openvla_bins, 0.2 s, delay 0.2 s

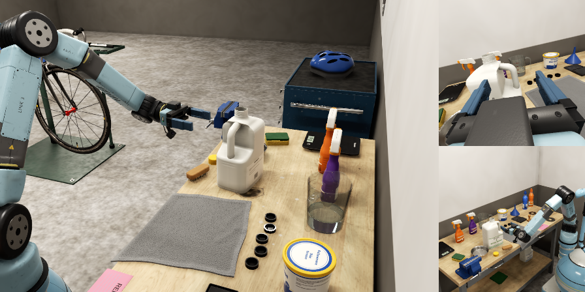R -68 -83 1222, 86 22 -47, -51 39 -77, 94. Camera 695, -2 -90 -44

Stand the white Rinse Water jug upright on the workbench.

done
